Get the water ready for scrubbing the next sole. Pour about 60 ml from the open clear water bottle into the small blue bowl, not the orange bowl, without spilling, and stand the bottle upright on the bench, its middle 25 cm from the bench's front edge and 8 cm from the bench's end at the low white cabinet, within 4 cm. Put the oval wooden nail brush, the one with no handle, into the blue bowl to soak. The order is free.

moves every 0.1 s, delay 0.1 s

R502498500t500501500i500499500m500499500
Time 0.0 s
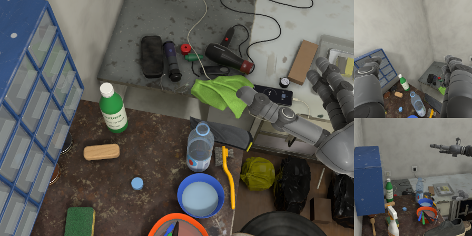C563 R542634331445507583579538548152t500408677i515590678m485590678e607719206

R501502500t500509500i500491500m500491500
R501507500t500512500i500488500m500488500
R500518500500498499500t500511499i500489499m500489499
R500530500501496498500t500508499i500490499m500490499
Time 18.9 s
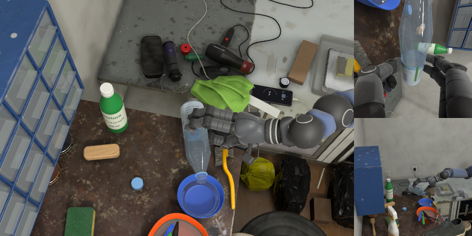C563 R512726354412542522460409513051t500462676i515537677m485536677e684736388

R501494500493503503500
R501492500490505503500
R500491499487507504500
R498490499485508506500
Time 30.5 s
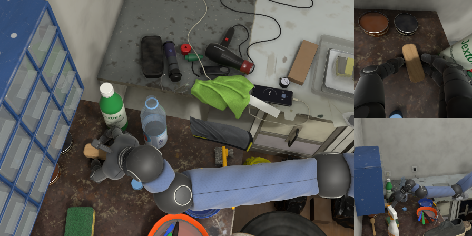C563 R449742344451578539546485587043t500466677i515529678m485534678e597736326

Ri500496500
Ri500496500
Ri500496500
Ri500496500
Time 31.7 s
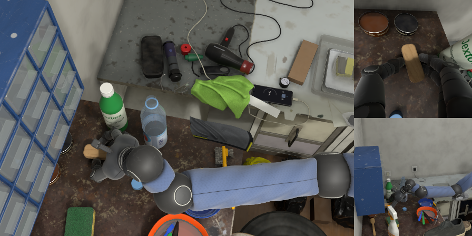C563 R449742344451578539546485587035t500468676i515522678m485530677e597736326

Rt500510498
hold
R502496499
R503491498500499500500
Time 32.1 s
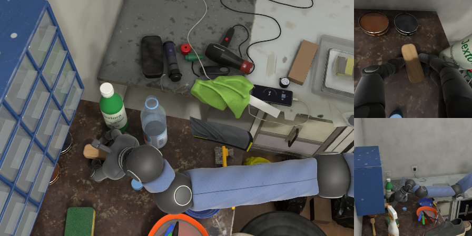C563 R449742344451578539546485587034t500468677i515522678m485529677e597736326

R505485494500498500500
R511479486500496500500
R518475477500494500500
R528476471500491500500
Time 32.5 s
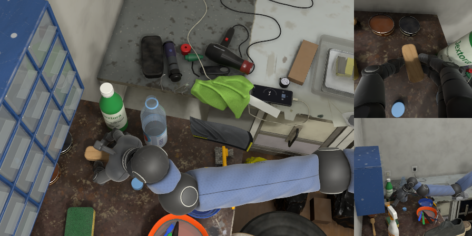C563 R452736340449578537542485589034t500469677i515522678m485529677e597735329

R536478469500490500500
R542481472499489500500
R547482478499489500500
R551485482500489499500
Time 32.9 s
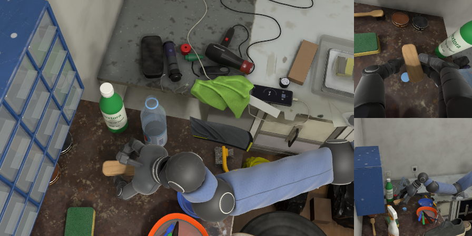C563 R470727327443577527526486595034t500469677i515522678m485529677e609741338

R552486486500490499500
R553488488500490499500
R554489488500490499500
R553491486500491499500
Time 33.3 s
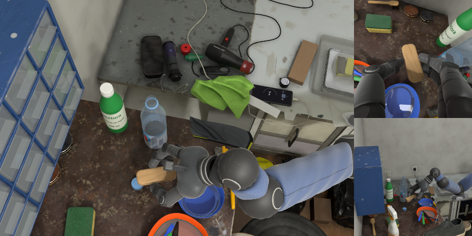C563 R490723322440577520513485598034t500469677i515522678m485529677e619746342

R551495485500491499500
R544500484500492499500
R536505484499493499500
R523508489499495500500
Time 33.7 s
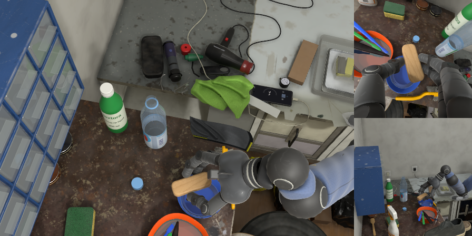C563 R510722316438578512500485599034t500469677i515522678m485529677e633753345

R511508495500497500500
R504504498
hold
hold
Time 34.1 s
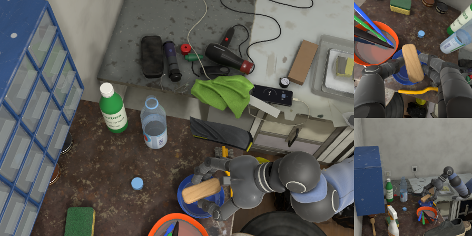C563 R514725314438578509496485599034t500469677i515522678m485529677e639758341

hold
hold
R502501499
R502503499
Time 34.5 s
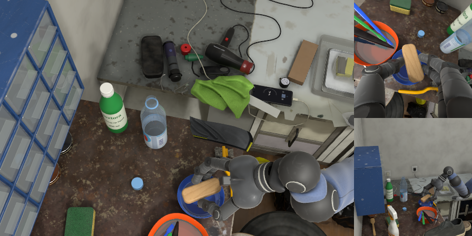C563 R514725314438578509497485599034t500469677i515522678m485529677e639758341

R502504499
R501503499
R501503499
R501504499
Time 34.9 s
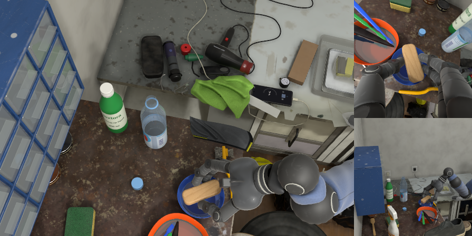C563 R514728314438578509497485599034t500469677i515522678m485529677e641759340

R502504500
R502504500
R501503499
R501503499
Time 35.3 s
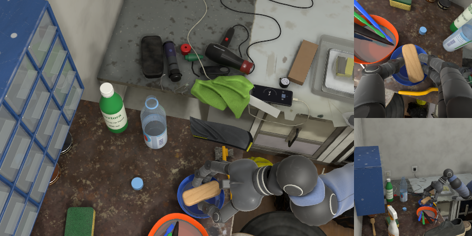C563 R514731314438578509496485599034t500469677i515522678m485529677e643761338

R501503499
R501504500
R501504500
R502504500
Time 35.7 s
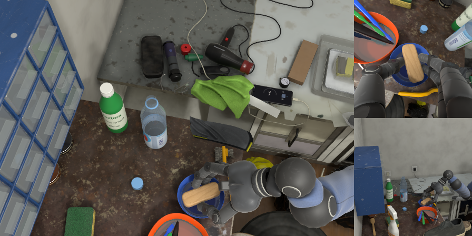C563 R514733314438578509497485599034t500469677i515522678m485528677e644762337

R502502499
R501498500
hold
hold
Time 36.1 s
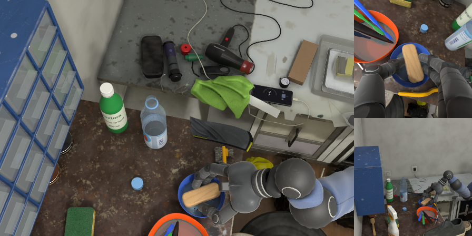C563 R514733314438578510497485599034t500469677i515522678m485528677e645762336

hold
hold
hold
Rt500508498i500492498m500498500
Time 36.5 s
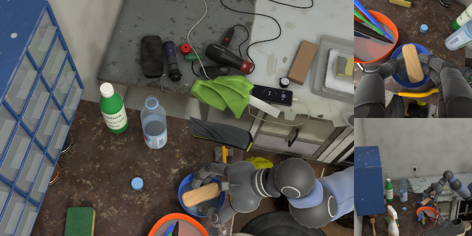C563 R514734314438578509497485599034t500469677i515522678m485528677e645762336

hold
Rt500504499i500496499m500499500
Rt500499500i500499500m500499500
Rt500498500i500501500m500501500
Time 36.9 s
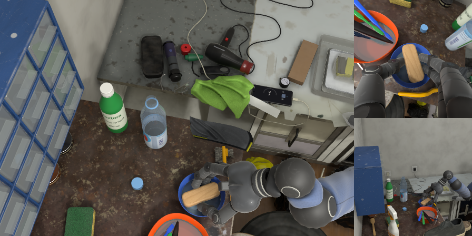C563 R514733314438578509497485599035t500468677i515523678m485529678e645762336

Rt500498500i500503500m500503500
Rt500497500
R501498499i500503500m500501500
hold
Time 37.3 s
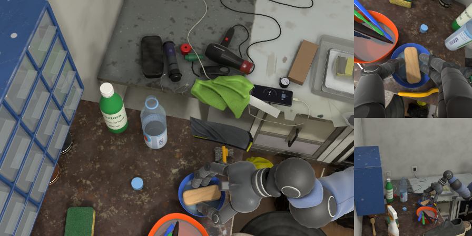C563 R514733314438578509497485599039t500466677i515525678m485531678e645762336

Rt500498500
R501496499t500498500
R502492499
R502487500i500502500
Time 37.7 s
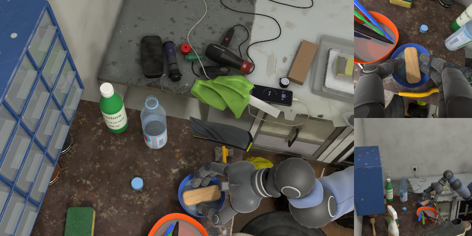C563 R514733313438578509497485599041t500464677i515526678m485531678e644762336

R501482500t500502500i500506500m500501500
R502475500500500501500
R504470499500500503500
R507466498501500508500t500493500i500510500m500509500
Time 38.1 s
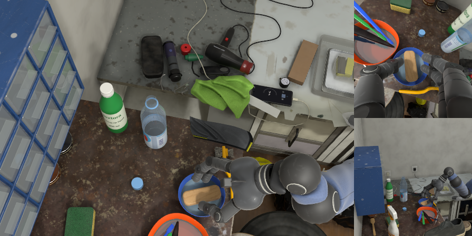C563 R514725314437577510497485599043t500466677i515531678m485531678e641759341

R511464497502500513500t500484500i500517500m500517500
R514464497503500514500t500483500i500517500m500517500
R515467497503500513500t500489500m500512500e514501509
R513474498502500510500e511501506
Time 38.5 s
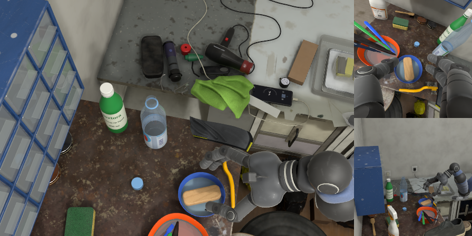C563 R519710313425565512500482598074t500451677i515547678m485547678e642756347

R510482498501500506500e506500503
R506489498e501500500
Re500503495
Re500504493
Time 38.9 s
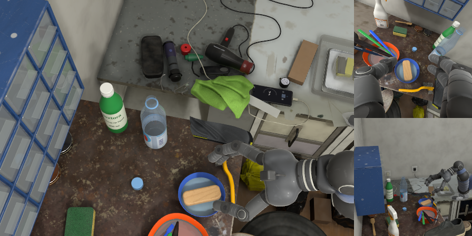C563 R522703312420559512501481598079t500448677i515550678m485550678e644754352

Re500505492
Re500505492
Re500504492
Re500504493
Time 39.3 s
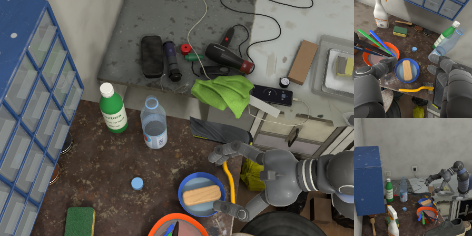C563 R522704312420559512501481598079t500448677i515550678m485550678e644754352

hold
hold
hold
hold
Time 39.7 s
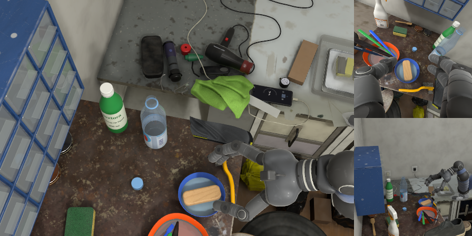C563 R522704312420559512501481598079t500448677i515550678m485550678e644754352

hold
hold
hold
hold
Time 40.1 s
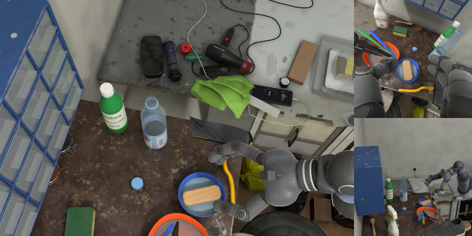C563 R522704312420559512501481598079t500448677i515550678m485550678e644754352

hold
hold
hold
hold
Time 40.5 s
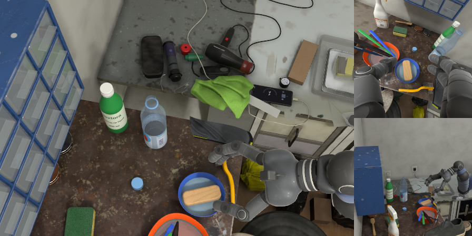C563 R522704312420559512501481598079t500448677i515550678m485550678e644754352

done
